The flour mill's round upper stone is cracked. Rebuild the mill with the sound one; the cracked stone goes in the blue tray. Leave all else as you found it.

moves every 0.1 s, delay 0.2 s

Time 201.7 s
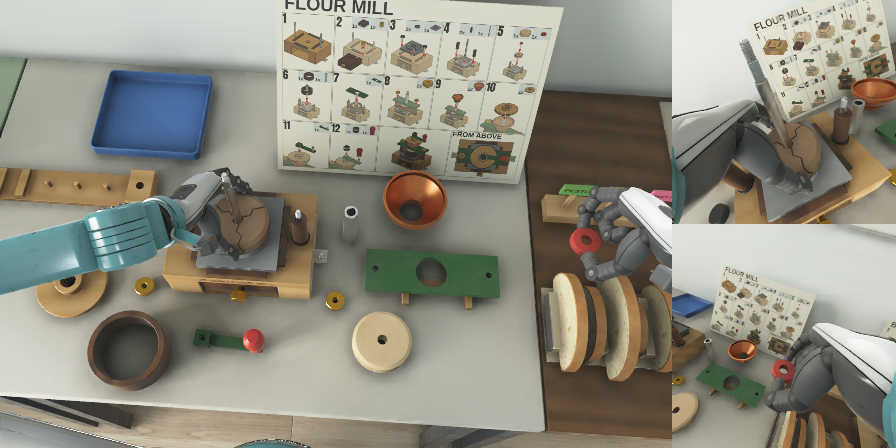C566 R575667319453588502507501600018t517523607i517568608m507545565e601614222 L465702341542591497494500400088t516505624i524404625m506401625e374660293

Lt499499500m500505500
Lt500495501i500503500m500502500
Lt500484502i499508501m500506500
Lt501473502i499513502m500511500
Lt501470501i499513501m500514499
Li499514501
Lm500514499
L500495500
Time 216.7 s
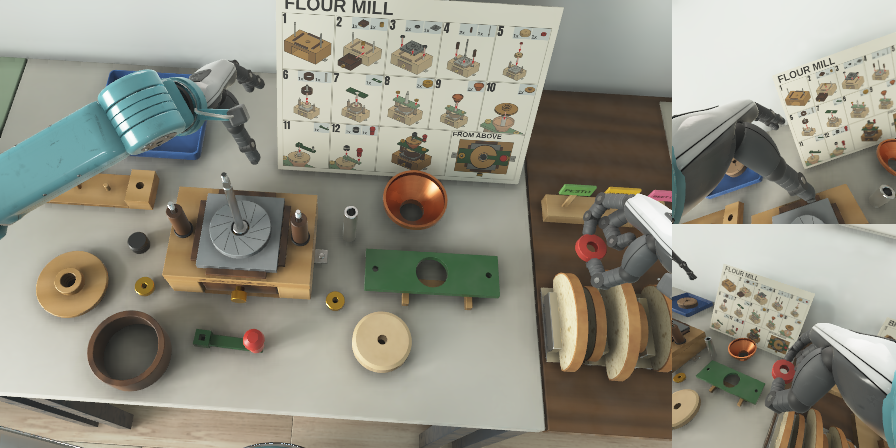C566 R576667316453588502507501600018t517523606i517568608m507545565e602614220 L477672363542591503506501400096t515512623i524395624m507394625e396647305

L529523462500503500500e514514495
L526529461500503500500e512519492
L524531461500503500500e512521491
L523531461500503500500
L523532461500503500500
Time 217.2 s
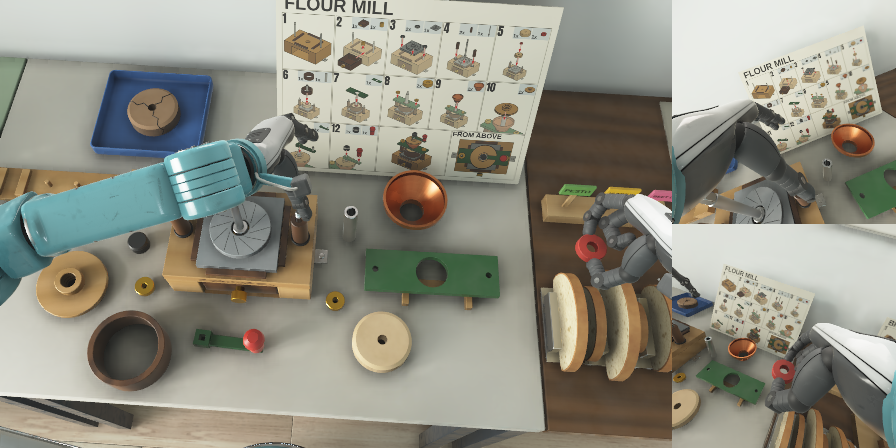C566 R576667316453588502507501600018t517523606i517568608m507545565e602614220 L494681344542591500500500400096t515512623i524395624m507394625e404654302

L523532461500503500500
L523531462500503500500
L523531462499503500500e517517486
L523531462499503500500e518516485
L523531462500503500500e519516483
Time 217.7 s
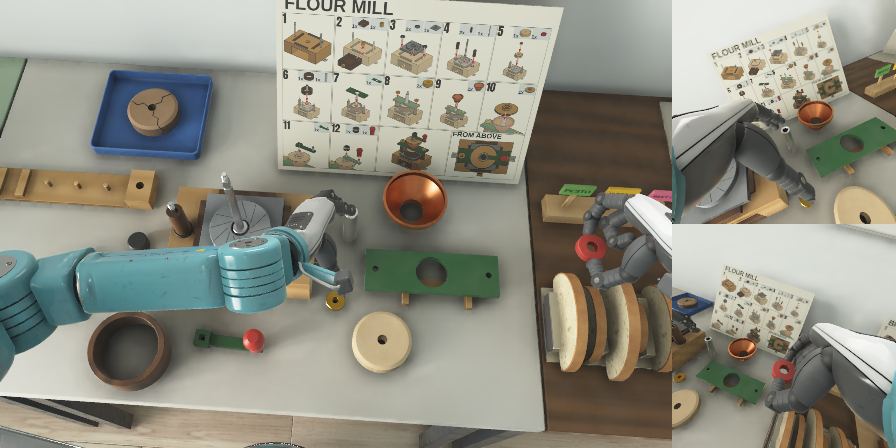C566 R576667316453588502507501600018t517523606i517568608m507545565e602614220 L506697324542591498495500400096t515512623i524395624m507394625e413665295

L521529464500503500500e518516483
L518525468500503500500e516513484
L514519477e512510487
L510512485e508506491
L505507492
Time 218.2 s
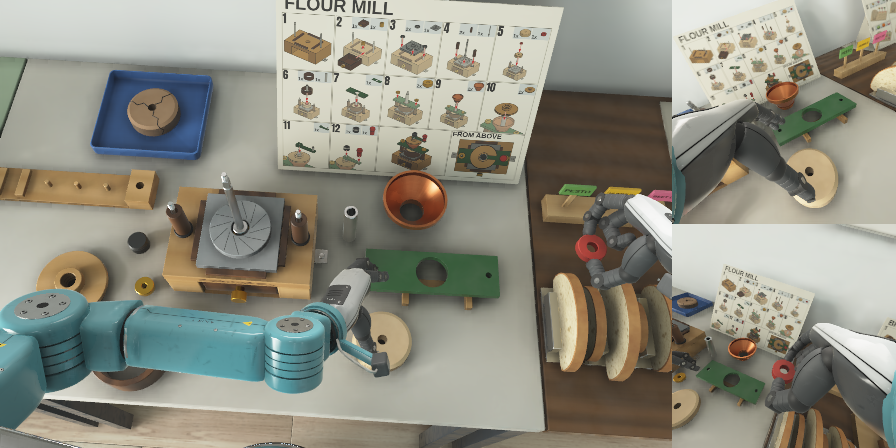C566 R576667316453588502507501600018t517523606i517568608m507545565e602614220 L518712306542591496489500401096t515512623i524395624m507394625e422672287

hold
L499500500500501500500
hold
hold
hold
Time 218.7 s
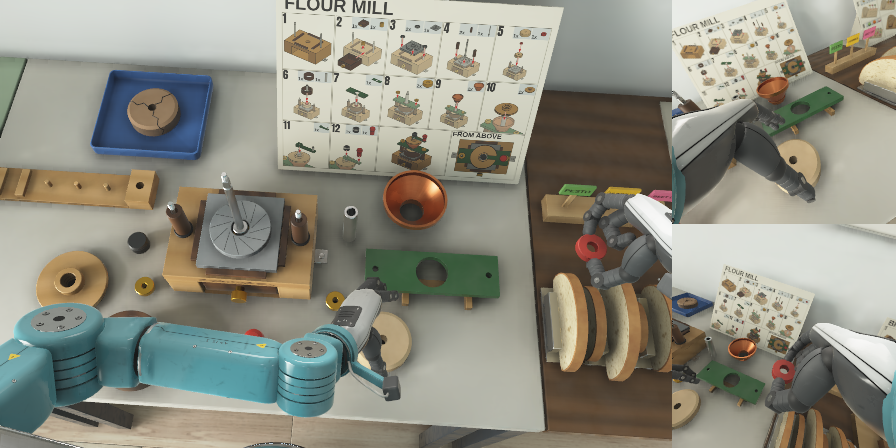C566 R576667316453588502507501600018t517523606i517568608m507545565e602614220 L519714303542591495488500401096t515512623i524395624m507394625e423673286

hold
hold
hold
L500501501
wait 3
L499507500
L499514500
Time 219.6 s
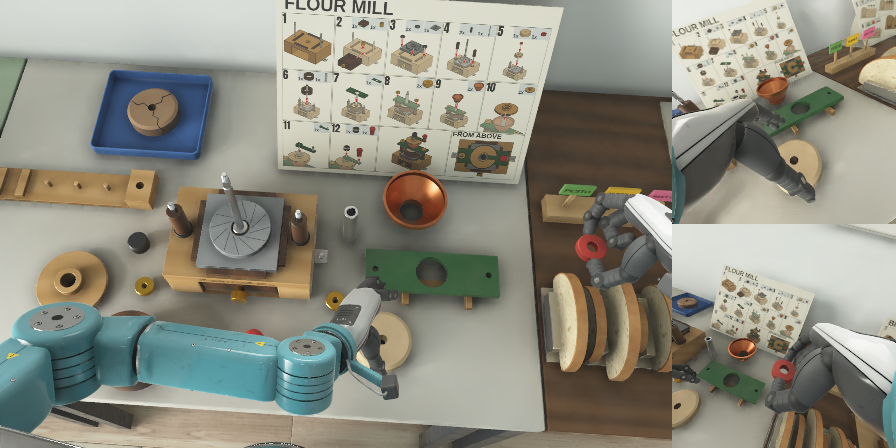C566 R576667316453588502507501600018t517523606i517568608m507545565e602614220 L519714303542591495488500401096t515512623i524395624m507394625e423673286

L499522500
L499525500500499499500t500498501i500503501m500503500
L500522500t500496501i500505501m500505500e500504495
L500516500500500500500t500496501i500505501m500505500
L500508501t500494501i500503500m500505500
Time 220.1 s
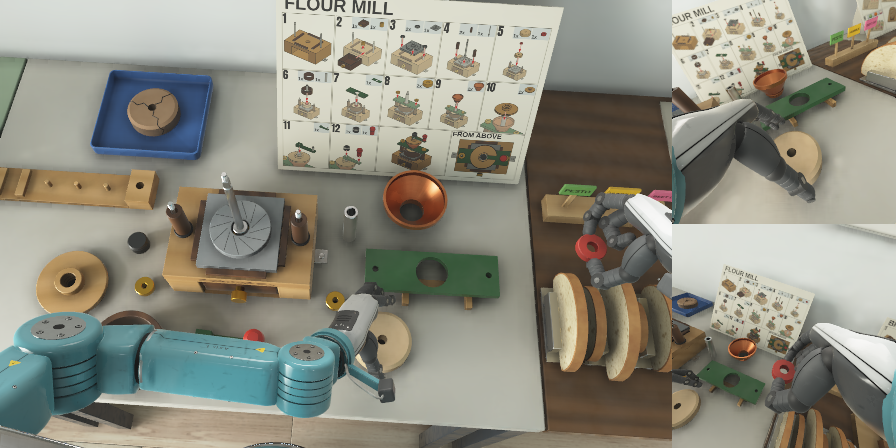C566 R576667316453588502507501600018t517523606i517568608m507545565e602614220 L519724303542591495489500401096t515511623i524396625m507395625e423676283

Lt500494501i500496499m500505500
Lt500499501i500494498m500505500
Lm500505500
Lm500505500
Lt499495501i500499499m500502500
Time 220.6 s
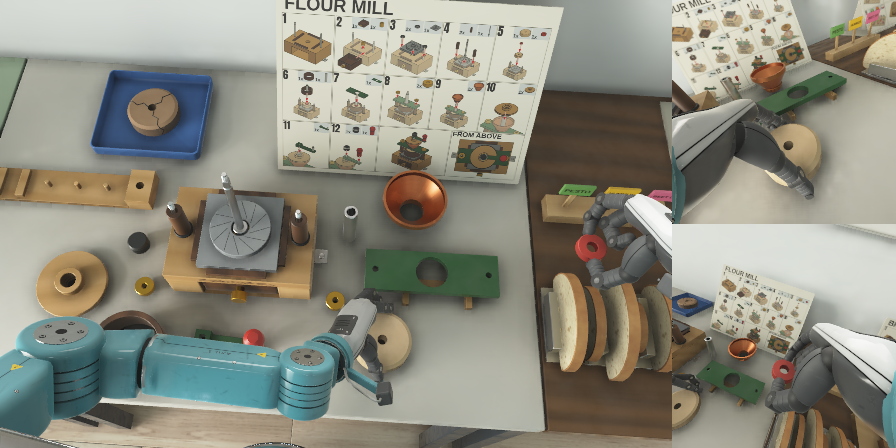C566 R576667316453588502507501600018t517523606i517568608m507545565e602614220 L519726303542591495489500401093t516509624i524399626m507403625e423676283

Lt499484503i500504501m500506500
Lt500474504i500508502m499511500
Lt500472503i500509502m499513500
Li499510502m499514499
L500501501
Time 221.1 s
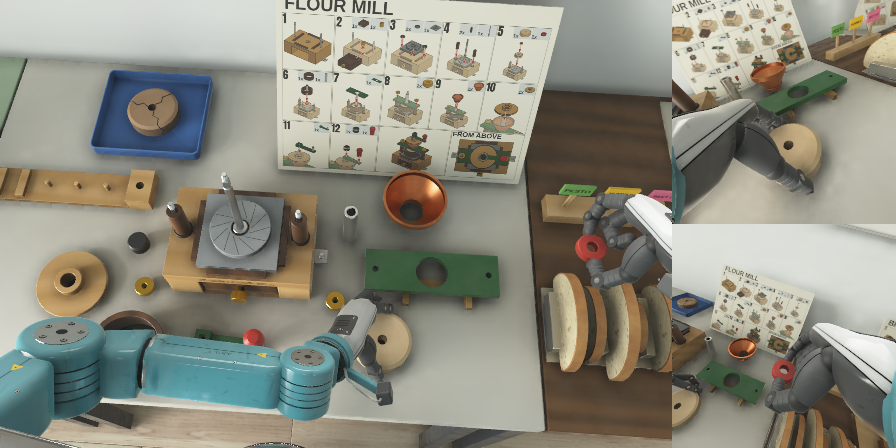C566 R576667316453588502507501600018t517523606i517568608m507545565e602614220 L519727303542591495489500401087t516505625i524402627m506405625e423676283

Lt500474502m500515499
Li500510502
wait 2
L500497501
L500491501
L501483501
L501478500
L500478499
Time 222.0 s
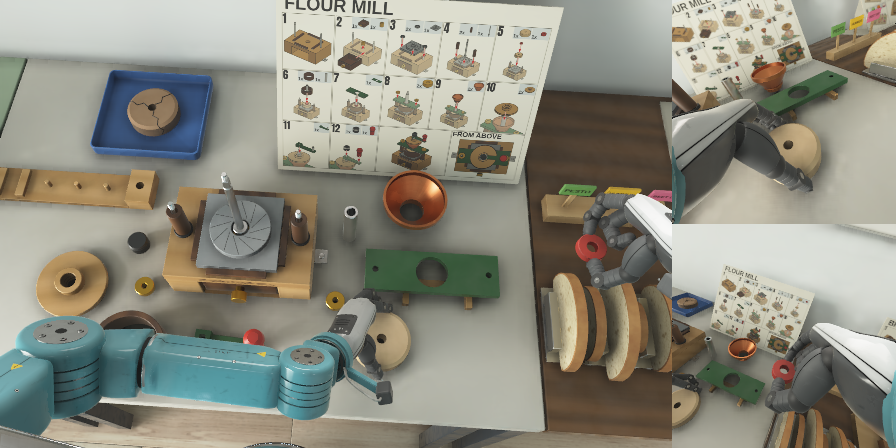C566 R576667317453588502507501600018t517523606i517568608m507545565e602614220 L519725304542591495489500401086t515504625i524402627m506404625e422675284

L500482499
L500489500
hold
hold
hold
